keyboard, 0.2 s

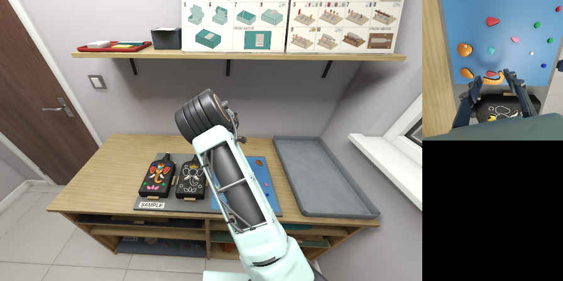R 71 630 563, 0 100 0, 24 0 -97, 61. Base. Camera 734, 0 64 77, 100 0 0

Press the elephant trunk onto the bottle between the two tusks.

> a40 r4 s21 q2 x6
